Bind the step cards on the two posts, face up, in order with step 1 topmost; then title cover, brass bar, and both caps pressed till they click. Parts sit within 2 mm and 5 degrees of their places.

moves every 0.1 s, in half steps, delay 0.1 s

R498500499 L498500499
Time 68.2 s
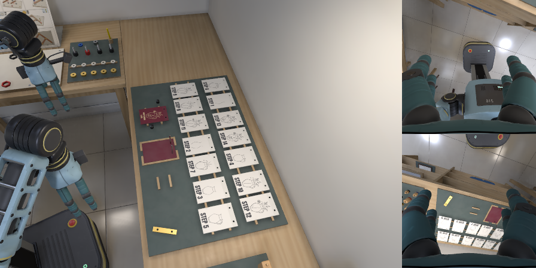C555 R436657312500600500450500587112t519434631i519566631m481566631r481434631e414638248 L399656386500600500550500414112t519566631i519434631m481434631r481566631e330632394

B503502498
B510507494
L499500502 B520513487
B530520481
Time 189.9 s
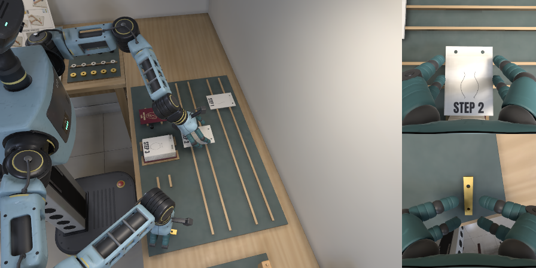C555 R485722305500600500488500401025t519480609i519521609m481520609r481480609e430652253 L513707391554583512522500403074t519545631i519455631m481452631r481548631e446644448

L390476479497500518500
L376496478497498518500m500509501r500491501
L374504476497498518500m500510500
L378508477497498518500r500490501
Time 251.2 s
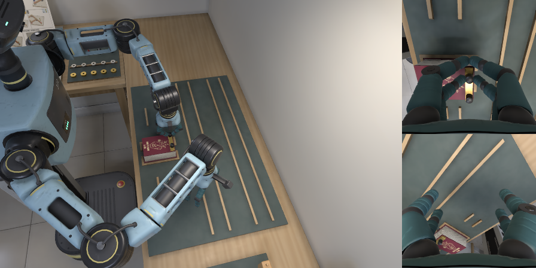C555 R515699332500600500448500415093t519445631i519555631m481555631r481445631e462654277 L483710396496598517597500523000t519508629i519493629m481488630r481515630e445647451

Lt500497499i500505498m500511496r500490497
Lt500495498i500507497m500512495r500488496
Lt500496499
Lt500503500i500498499m500505497r500494497
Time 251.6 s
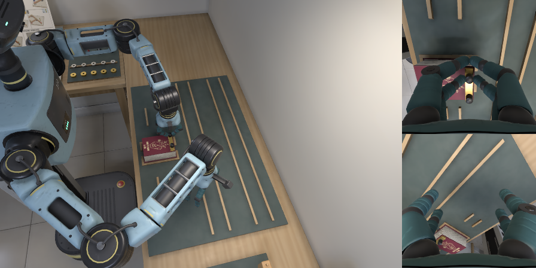C555 R515699332500600500448500415093t519445631i519555631m481555631r481445631e462654277 L483710396496598517597500523000t519507629i519494628m481488631r481514630e445647451

Lt500513502i500487502m500494500r500505500
Lt500519502i500480503m500486500r500512500
Lt500517502i500481503m500485501r500513501
Lt500510501
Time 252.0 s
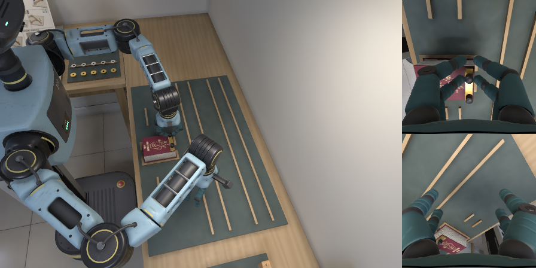C555 R515699332500600500448500415093t519445631i519555631m481555631r481445631e462654277 L483710396496598517597500523016t519517630i519485629m481483630r481518630e445647451

Lm500495500
Lr500502500
Li500499500
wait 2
L498484500t500495500i500505500m500504500r500495500
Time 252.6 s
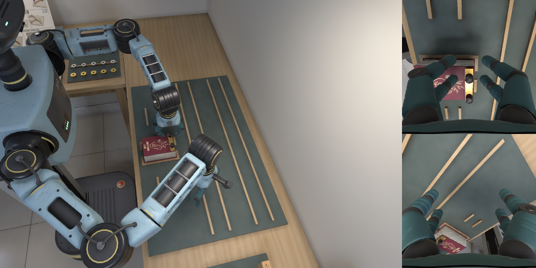C555 R515699332500600500448500415093t519445631i519555631m481555631r481445631e462654277 L483710396496598517597500523038t519527631i519473631m481473631r481527631e445647451

L500470500
L500470500502500500500t500495500m500504500
Lt500495500i500505500m500504500r500495500
L498494502504500501500t500495500i500505500m500504500r500495500
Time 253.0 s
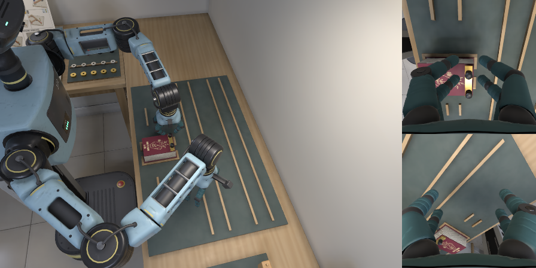C555 R515699332500600500448500415093t519445631i519555631m481555631r481445631e462654277 L483706396496598517597500523029t519522631i519477631m481477631r481523631e445646451

Lt500495500m500504500
L498498502504500501500t500495500i500505500m500504500r500495500
L496498499t500495500i500504500m500504500r500495500
L496498499502500500500t500495500i500504500m500504500
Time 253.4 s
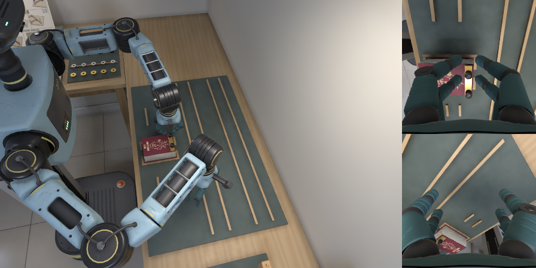C555 R515699332500600500448500415093t519445631i519555631m481555631r481445631e462654277 L483706396495598519597500523017t519516631i519483631m481481631r481518631e445645450

Lt500495500i500504500m500504500r500495500
Lt500495500i500504500m500504500r500495500
Lt500495500i500504500m500504500
Lt500495500i500505500m500499500r500495500
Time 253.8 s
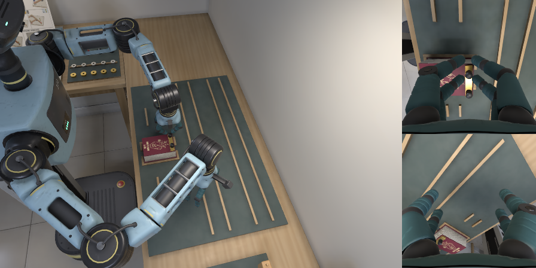C555 R515699332500600500448500415093t519445631i519555631m481555631r481445631e462654277 L483706396495598520597500523007t519510631i519487631m481485631r481512631e445645450

Lt500495500r500495500
Li500505500
L498500502i500505500r500495500
Li500505500
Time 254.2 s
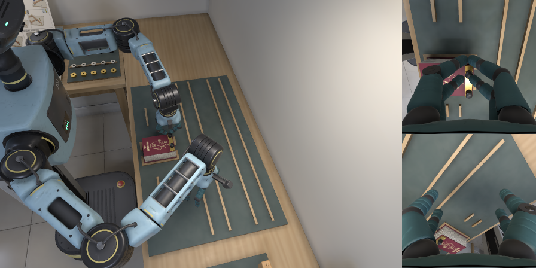C555 R515699332500600500448500415093t519445631i519555631m481555631r481445631e462654277 L483706396495598520597500523000t519505631i519491631m481484631r481507631e445645450

Lt500495498i500506498m500505499r500495498
hold
Li500505497m500505499
Lm500503499
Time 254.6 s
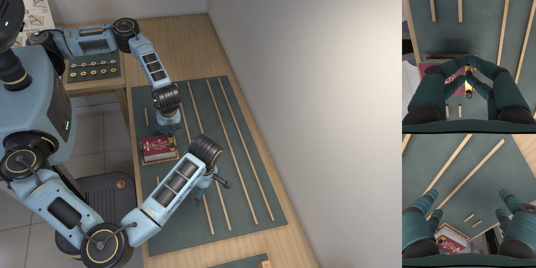C555 R515699332500600500448500415093t519445631i519555631m481555631r481445631e462654277 L483706396495598520597500523000t519505631i519492632m481488630r481503630e445645450

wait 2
L502500502t500497499i500505498
L506502503
L506504501
L504506503t500497498
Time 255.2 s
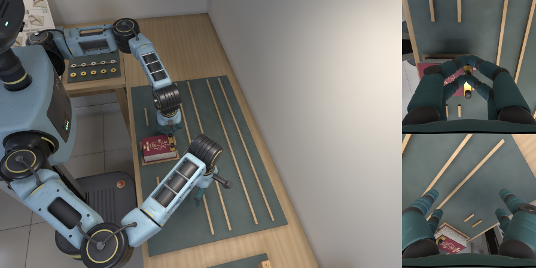C555 R515699332500600500448500415093t519445631i519555631m481555631r481445631e462654277 L484706396495598520597500523000t519505631i519492631m481488630r481503629e446645449

L500512502i500504498
L497518504
L495522503
L495522503
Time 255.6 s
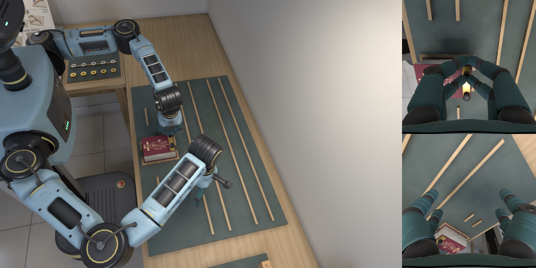C555 R515699332500600500448500415093t519445631i519555631m481555631r481445631e462654277 L484708396495598520597500523000t519505631i519492631m481488630r481503629e446646449

L495522503
L497524504
L499522506
L501522506i500504498
